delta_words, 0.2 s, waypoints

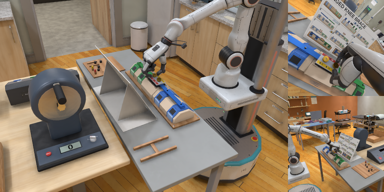R 69 733 1204, 0 100 0, -89 0 -45, 16, tips 24 40 154, 24 93 156, 8 61 105, -14 57 94, -31 55 85. Base. Camera 825, 1 59 81, 100 -2 0

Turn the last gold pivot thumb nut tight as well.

R left 1 near 1 ccw 9 open 1t499500500i500501500m500500500r500500500l500500500
